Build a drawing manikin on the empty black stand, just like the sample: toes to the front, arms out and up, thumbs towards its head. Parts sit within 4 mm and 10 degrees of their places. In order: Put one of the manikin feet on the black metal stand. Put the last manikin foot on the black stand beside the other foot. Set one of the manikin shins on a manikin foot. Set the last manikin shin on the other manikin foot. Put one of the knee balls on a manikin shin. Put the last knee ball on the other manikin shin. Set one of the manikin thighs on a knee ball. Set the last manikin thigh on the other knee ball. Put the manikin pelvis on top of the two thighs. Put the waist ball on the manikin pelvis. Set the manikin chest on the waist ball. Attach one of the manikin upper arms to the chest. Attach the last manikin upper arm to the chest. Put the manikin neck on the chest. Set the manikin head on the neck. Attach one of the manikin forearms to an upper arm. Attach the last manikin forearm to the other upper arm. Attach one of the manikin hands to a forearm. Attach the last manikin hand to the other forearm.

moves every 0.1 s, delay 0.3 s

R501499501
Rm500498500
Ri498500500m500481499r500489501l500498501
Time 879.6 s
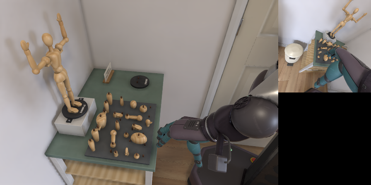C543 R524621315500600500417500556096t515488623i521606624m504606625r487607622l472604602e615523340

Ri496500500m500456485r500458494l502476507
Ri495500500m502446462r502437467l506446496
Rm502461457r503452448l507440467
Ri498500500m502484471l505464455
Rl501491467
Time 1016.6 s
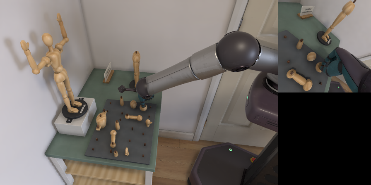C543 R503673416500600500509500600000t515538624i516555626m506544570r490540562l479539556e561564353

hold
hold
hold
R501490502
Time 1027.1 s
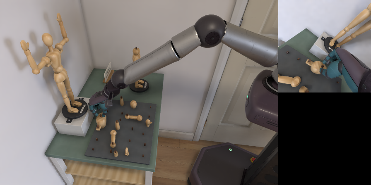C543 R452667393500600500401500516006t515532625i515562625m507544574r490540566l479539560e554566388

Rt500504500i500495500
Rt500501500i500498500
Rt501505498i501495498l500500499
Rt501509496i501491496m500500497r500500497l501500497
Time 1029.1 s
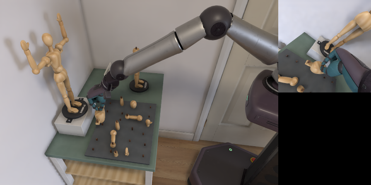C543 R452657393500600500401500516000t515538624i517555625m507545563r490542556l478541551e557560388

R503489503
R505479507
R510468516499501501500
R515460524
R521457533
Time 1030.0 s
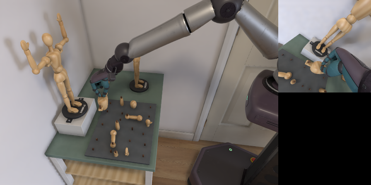C543 R458641402499600499401499517000t515538624i517555625m507545562r490542556l478541551e563549394

R527462544
R528463545500501501500
R528463545
R528465546500501501500
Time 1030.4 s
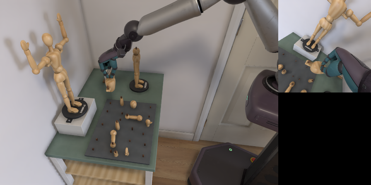C543 R466627418499600500402499519000t515538624i517555625m507545562r490543556l478541551e573538403

R528466547500501500500
R528467547500501500500
R529467548500501500500
R529469548
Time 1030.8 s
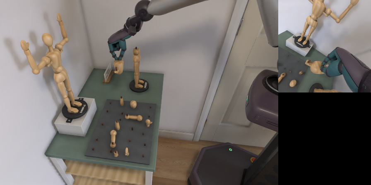C543 R476614434498600500402498520000t515538624i517555625m507545562r490543556l478541551e584531411

R530471549500501501500
R528475546
R526480542
R520490533500501500500
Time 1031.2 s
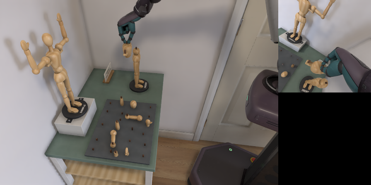C543 R486603452497600500402497521000t515538624i517555625m507545562r490543556l478541551e593527418

R514498523
R508502512
hold
hold
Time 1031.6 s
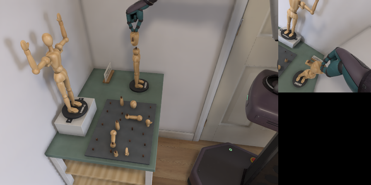C543 R494597466497600500402497522000t515538624i517555625m507545562r490543556l478541551e600526423

hold
R501503500500499501500
R502508500500498502500
R502511500
R502510499
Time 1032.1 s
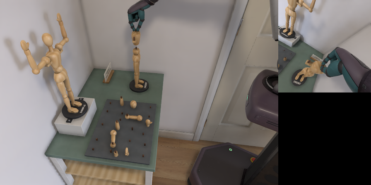C543 R495598468497600500403497522000t515538624i517555625m507545562r490543556l478541551e601526425

R501508499
R501507499
R501506500
R501505500
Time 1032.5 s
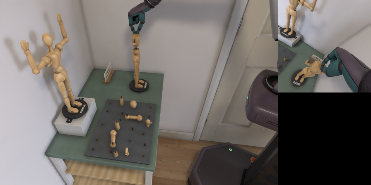C543 R495601468495600500402495520000t515538624i517555625m507545562r490543556l478541551e601527426

hold
hold
hold
R502502500
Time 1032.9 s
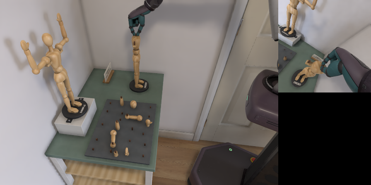C543 R495604468495600500402495520000t515538624i517555625m507545562r490543556l478541551e601528427

R502504500
R501504500500501500500
R501503499t502506498i500494498
R501502499500501500500t501502499i500498499
Rt500499500i500501500
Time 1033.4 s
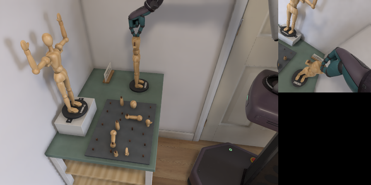C543 R496605468495600500402495520000t515538624i517555625m507545562r490543556l478541551e601528427

R501499500t500497500i501503500
R501499500t500495500i500505500
Rt500494500i499506500m500499505r500498504l500500503
Rm500500505r500499503l500499503
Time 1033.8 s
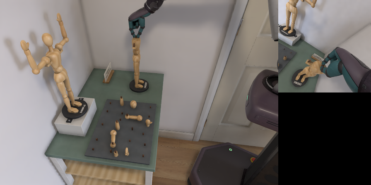C543 R495606468495600500402495522000t516537624i516556625m507545562r490543556l478541551e601528427

Rm500500505r500498506l501498506
Rm500500503r500499504l500499503
Rm500498505l500500503
Rr500500502l500500502
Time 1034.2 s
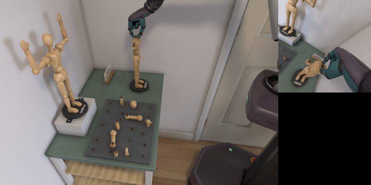C543 R495606468495600500402495522007t515531624i516562625m507545566r490541558l478541553e601528427

Rm500499504r500500502
Ri499500500r500500502
Rr500500502l501500501
Rm499501501r500500502
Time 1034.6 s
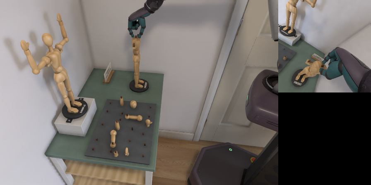C543 R495606468495600500402495522007t516531624i516563625m507543572r490540563l478540557e601528427

R501495500
R501491500
R501486500l500499501
R502483498
R502482491500497500500
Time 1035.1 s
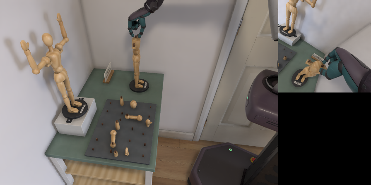C543 R495605468495600500402495522008t516530624i515563626m506544574r490540566l479540559e601528427

R502484483500493500500t500494500i500506500
R502494474500486499500t500489500i500511500
R502505469500481498500
R502515467500479498500
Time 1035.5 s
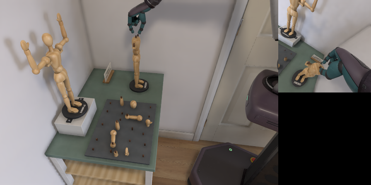C543 R495600466495600500402495520008t515530624i515563626m506544574r490540566l479539560e602526425

R502519467500478498500
R502521468500478498500
R502523468500477498500
R502523470500477499500
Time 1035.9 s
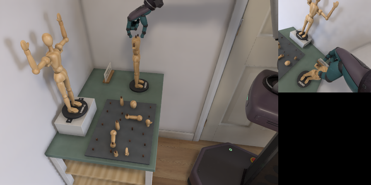C543 R496602456498600500400498497024t515520624i515574626m506544574r490540566l479539560e603526427

R502524470500477499500
R502525471500478499500
R502526471500478498500
R502526471501478498500
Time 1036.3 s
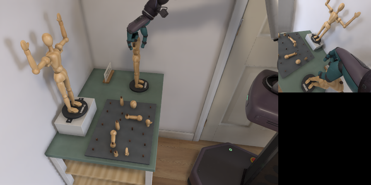C543 R496610444500600500405500468024t515520624i515574626m506544574r490540566l479539560e602530432

R502526471501478498500
R502526471501478499500
R502527473501478499500
R502528473501477499500
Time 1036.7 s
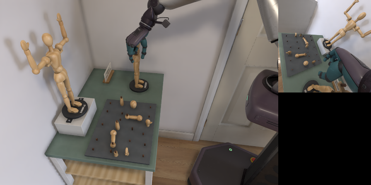C543 R497620434502600501418502443024t515520624i515574626m506544574r490540566l479539560e598536436

R502528474501477499500
R502529474501478499500
R502529474502478499500
R502529475502478499500
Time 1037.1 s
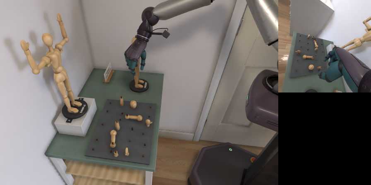C543 R497630424503600503437505422024t515520624i515574626m506544574r490540566l479539560e592543439

R502530475502478500500
R502531477502478500500
R502531478502478500500
R503531478501477499500
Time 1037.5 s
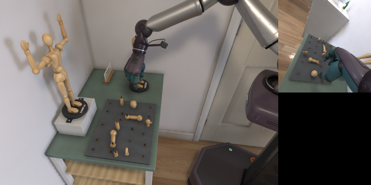C543 R497641415503600506461507408024t515520624i515574626m506544574r490540566l479539560e585551439

R502532480502477500500
R502534481502478500500
R502534483502478500500
R503532486501479500500
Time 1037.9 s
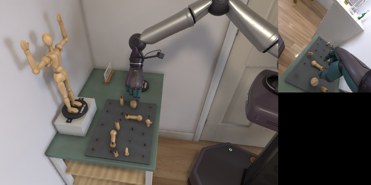C543 R498653406502600509489509401024t515520624i515574626m506544574r490540566l479539560e577559437

R502530490501482501500
R502526494501488501500
R502521496501493500500
R502513498
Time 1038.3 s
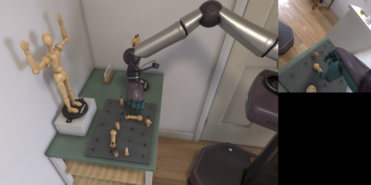C543 R498665401499599511516511402024t515520624i515574626m506544574r490540566l479539560e569569433

hold
hold
hold
R501506500500500501500
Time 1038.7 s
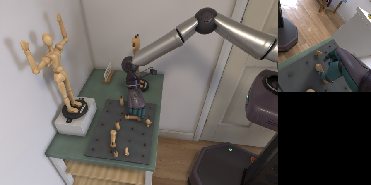C543 R498673399498599512525512404024t515520624i515574626m506544574r490540566l479539560e565575431

R501514500
R501520500
R501521500
R501517500
R501511500
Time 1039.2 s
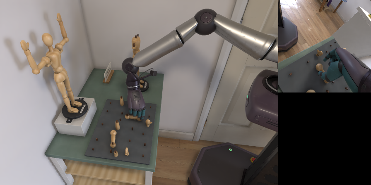C543 R498675399497599512525512404024t515520624i515574626m506544574r490540566l479539560e565577431

R501505500
hold
hold
Rt500505500i500495500
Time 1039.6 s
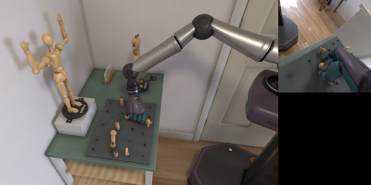C543 R498682399497599512524512404024t515520624i515574626m506544574r490540566l479539560e564581430

hold
Ri500495500
Rt500504500i500494500
hold
Rt500503500i500494500
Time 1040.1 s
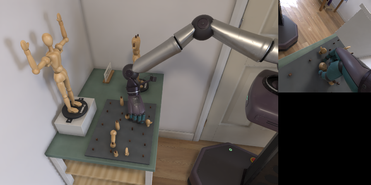C543 R498682399497599512524512404019t515523624i515571626m506544574r490540566l479539560e564582430

Rt500502500i500496499
Rt500506499i501493498m500500498r500500498l500501498
Rt500509498i501492497m500500497r500500497l501500497
Rt501510498i501491498m500500497l501500497
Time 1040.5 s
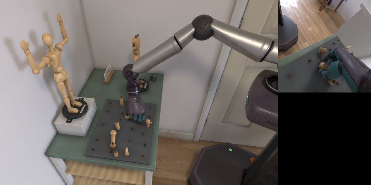C543 R498682399497599512524512404015t516525624i515567626m506544574r490540566l479539560e564582430

R502498500m500500497r500500497l501500497
R502495500m500500497r500500497
R501491501m500500497r500500497l500500498
R501485501t500510498m500500497r500500497l500500498
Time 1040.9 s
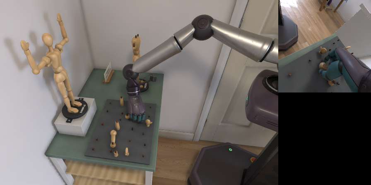C543 R498682399497599512524512404014t515526624i516565625m506544572r490540563l479539557e564582430

R501481500
R501477500m500500497r500501497l500501498
R501477500
R501483500t501509498m500500497r499501498l500501498
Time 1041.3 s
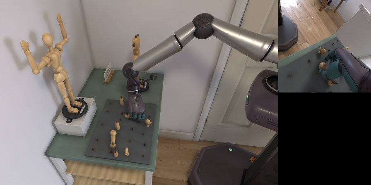C543 R498680399497599512524512404014t516526624i516565626m506544568r491540560l479539554e564580430

hold
hold
Rt501508498m500501499r500502499l500501499
hold
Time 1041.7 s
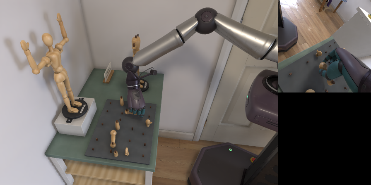C543 R498672399497599512524512404013t515526624i516565626m506544565r490541557l479540552e565575431

R502498501
R503490502500502500500
R505480504500504500500
R510467509500509501500
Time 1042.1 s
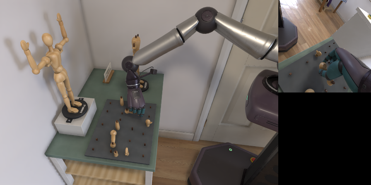C543 R498672399497599512524512404014t515526624i515565626m506545563r490543556l478541551e565575431

R515459515500514502500
R519455523500519502500
R522455527499521502500
R522455531499522501500e543462517
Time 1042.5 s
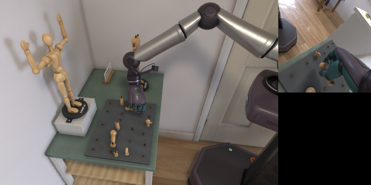C543 R499666400498599512520512403014t515526624i515565626m506545563r490543556l478541551e568569432

R521456533500522501500
R519457536500521501500
R518458537500521501500
R516459539500521502500
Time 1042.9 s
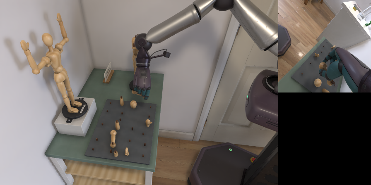C543 R506650410498599512494512401014t515526624i515565626m506545563r490543556l478541551e583554439

R513460540501522502500
R510461542501522501500
R507461543501521501500
R503462545501521501500
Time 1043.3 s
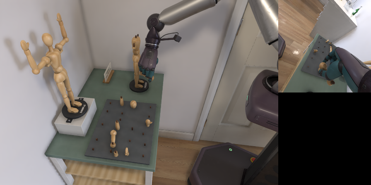C543 R513634423500599513468512406014t516526624i515565626m506545563r490543556l478541551e598541441

R500463545501521501500
R496464546501522501500
R493465546501522501500
R489467546502522501500
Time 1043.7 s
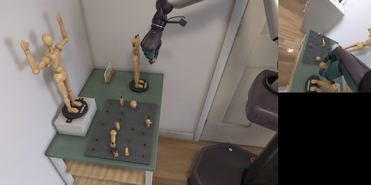C543 R515620439502599514444512418014t516526624i515565626m506545563r490543556l478541551e607534439

R484469546502521501500
R479473546502521501500
R476477546502521501500
R473484542502520501500
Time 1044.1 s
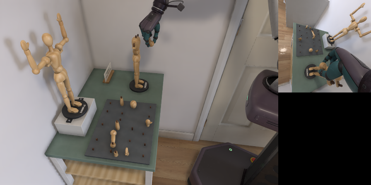C543 R513608456505599514423512437014t516526624i515565626m506545563r490543556l478541551e609532437

R473491536502518501500
R479501526501512501500
R486508516501506501500
R494508507
